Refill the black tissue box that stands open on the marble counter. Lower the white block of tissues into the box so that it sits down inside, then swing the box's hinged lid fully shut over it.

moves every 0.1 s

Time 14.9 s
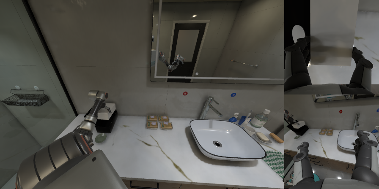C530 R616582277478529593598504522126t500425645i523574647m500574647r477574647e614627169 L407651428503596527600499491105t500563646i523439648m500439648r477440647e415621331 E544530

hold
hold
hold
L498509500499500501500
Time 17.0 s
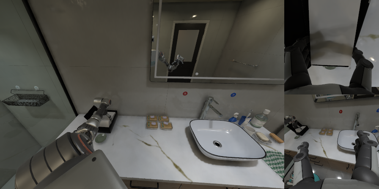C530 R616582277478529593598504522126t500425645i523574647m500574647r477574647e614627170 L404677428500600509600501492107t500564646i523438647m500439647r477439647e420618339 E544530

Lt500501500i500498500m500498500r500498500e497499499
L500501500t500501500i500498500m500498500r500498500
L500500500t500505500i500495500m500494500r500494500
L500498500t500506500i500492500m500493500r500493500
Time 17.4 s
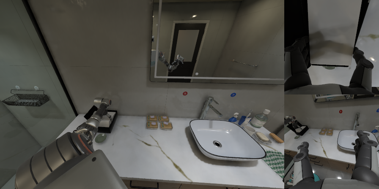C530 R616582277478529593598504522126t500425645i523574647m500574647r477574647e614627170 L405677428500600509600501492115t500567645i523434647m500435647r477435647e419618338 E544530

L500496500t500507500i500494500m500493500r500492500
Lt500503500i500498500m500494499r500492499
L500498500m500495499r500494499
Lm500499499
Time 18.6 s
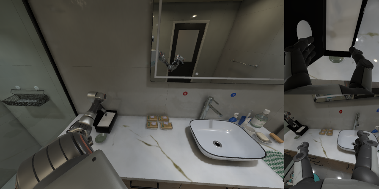C530 R616582277478529593598504522126t500425645i523574647m500574647r477574647e614627170 L394658428498599514599503490095t500559645i523447647m500446646r477446646e413614337 E544530

L474463503502500501500t500495500i500511500m500512500r500513500
L471465503502500502500t500493500i500512500m500513500r500513500
L467474503502500501500t500491500i500511500m500512500r500512500
L465485503502500500500t500490500i500512500m500512500r500512500
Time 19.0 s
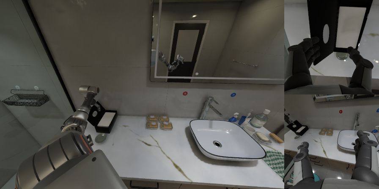C530 R616582277478529593598504522126t500425645i523574647m500574647r477574647e614627170 L381645429497599517599505490074t500552645i523460647m500460647r477460646e407607339 E544530

L466500503503500501500t500490500i500512500m500512500r500512500
L469512503503500502500t500490500i500511500m500510500r500510500
L479521502502500503500t500490500i500505500m500505500r500505500e494496499
L490525501501500503500t500490500i500503500m500504500r500503500e499502498
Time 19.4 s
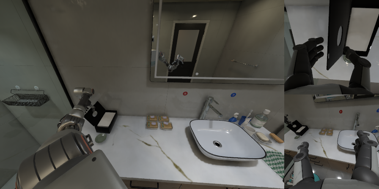C530 R616582277478529593598504522126t500425645i523574647m500574647r477574647e614627170 L370651430495598520599508490053t500541646i523470647m500470647r477471647e404602340 E544530

L503522500500500504500t500489500m500502500
L515515499501500505500t500499500i500502500
L527502497501500507500t500494498i500505499m500504499r500504499
L536491495501500508500t500495499i500501500m500501500r500501500
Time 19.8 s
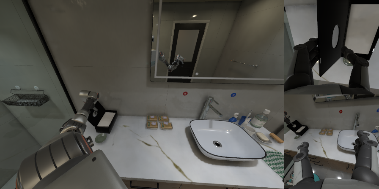C530 R616582277478529593598504522126t500425645i523574647m500574647r477574647e614627169 L378655429486597521598516490043t500534645i523473647m500473646r477473646e406609336 E544530

L538488496501500508500t500494499i500502500m500502500r500502500
L536493496500500508500t500490498i500504499m500504499r500504499
L536498497500500508500t500487497i500506498m500506499r500506499
L535502497501500508500t500500501i500498500m500498501r500498501
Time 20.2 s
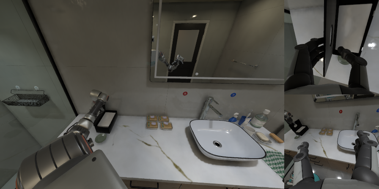C530 R616582277478529593598504522126t500425645i523574647m500574647r477574647e614627170 L391652428475594522596527490032t500526643i523476646m500476646r477476646e410616333 E544530

L531507497501500507500m500496501r500496501e507510496
L526511497500500506500t500506502
L521515497499500507500
L520517498499500507500
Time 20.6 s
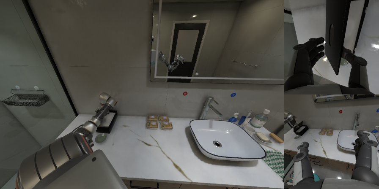C530 R616582277478529593598504522126t500425645i523574647m500574647r477574647e614627170 L403656427465591522592538490039t500529645i523473647m500473647r477473647e413621332 E544530

L519520499500500505500
L517522499500500504500
L513523499499499505500
L511523499499499505500
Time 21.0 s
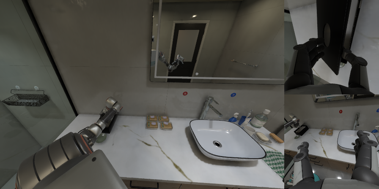C530 R616582277478529593598504522126t500425645i523574647m500574647r477574647e614627170 L411667426457588521588546491039t500530645i523472647m500472647r477472647e419624331 E544530

L510519499499499503500
L509515499499499502500
L509512499
L510510499
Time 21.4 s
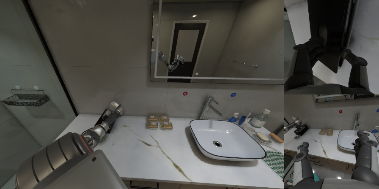C530 R616582277478529593598504522126t500425645i523574647m500574647r477574647e614627170 L415673426454587519587548491039t500530645i523472647m500472647r477472647e423626332 E544530

L511508499
L511508499
L509507499499500500500
L508506499
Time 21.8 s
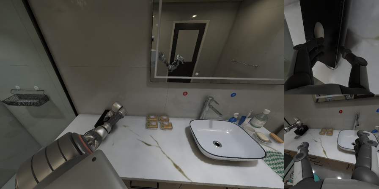C530 R616582277478529593598504522126t500425645i523574647m500574647r477574647e614627170 L419676425454587518587548491039t500530645i523472647m500472647r477472647e426627332 E544530

hold
L502501500
hold
hold
L502490499t500503500i500497500m500497500r500497500e495497500
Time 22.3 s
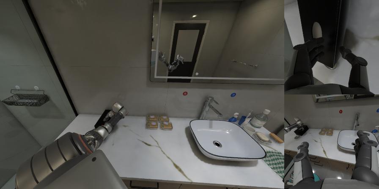C530 R616582277478529593598504522126t500425645i523574647m500574647r477574647e614627170 L420677425454587519587548491039t500530645i523472647m500472647r477472647e427628332 E544530

L504479498t500508500i500492500m500492500r500492500
L505469493501501497500t500513500i500486500m500486500r500486500
L505465486502501494500t500517500i500483500m500483500r500483500
L504465478503501491500t500519500i500481500m500481500r500481500
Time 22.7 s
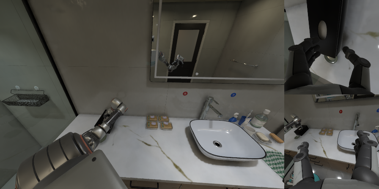C530 R616582277478529593598504522126t500425645i523574647m500574647r477574647e614627170 L423663421460589522590543491067t500543645i523458647m500458647r477457647e423628330 E544530

L502468473504502489500t500520500i500481500m500481500r500481500
L501472473504502489500t500522500i500482500m500482500r500482500e485510476
L501476476503502490500t500520500i500483500m500486500r500482500
L501480480502501491500t500517500i500487500m500483499r500486500
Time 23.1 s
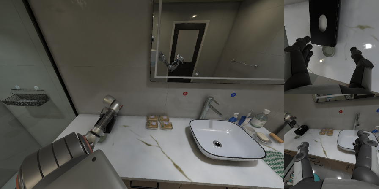C530 R616582277478529593598504522126t500425645i523574647m500574647r477574647e614627170 L424652411473592528595531490107t500563646i523438647m500438647r477437647e418632320 E544530

L501485485502501493500i500492500
L501491491501501496500i500493499r500494499
Lt500504499
Li500497500
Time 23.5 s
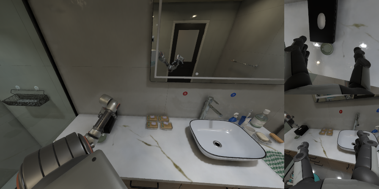C530 R616582277478529593598504522126t500425645i523574647m500574647r477574647e614627170 L424648407480593530596524489126t500574645i523427646m500426646r477427646e417634317 E544530

Lr500499500
hold
hold
hold
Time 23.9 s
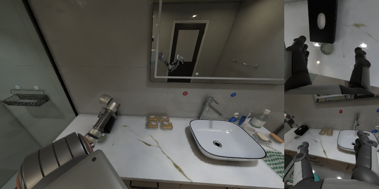C530 R616582277478529593598504522126t500425645i523574647m500574647r477574647e614627170 L424648407480593530596524489126t500576645i523426647m500426646r477426646e417633317 E544530

hold
hold
hold
hold
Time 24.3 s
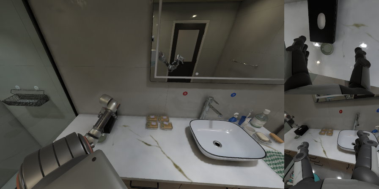C530 R616582277478529593598504522126t500425645i523574647m500574647r477574647e614627170 L424648407480593530596524489126t500576645i523426647m500426646r477426646e417633317 E544530

done
